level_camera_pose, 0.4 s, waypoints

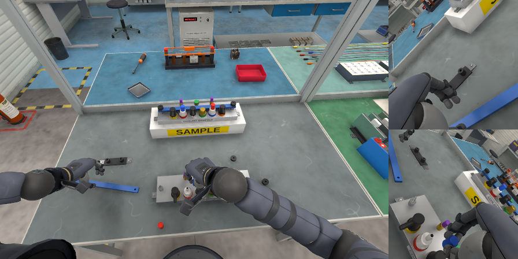R 4 570 236, -2 100 3, -55 -4 83, 8, tips 15 37 124, 24 58 125, 5 61 125, -10 43 56, -22 42 51. L -362 629 275, 1 100 0, -15 0 -99, 32, tips 15 -23 124, 24 -70 125, 6 -70 125, -10 -40 66, -22 -39 60. Base. Camera 694, 0 78 63, 100 0 0
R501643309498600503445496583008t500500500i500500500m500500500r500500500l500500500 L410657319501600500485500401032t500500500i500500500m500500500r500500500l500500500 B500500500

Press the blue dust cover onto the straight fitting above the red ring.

R494645308498600503443496582000t501518493i498490496m500489495 L410657319500600500485500401032
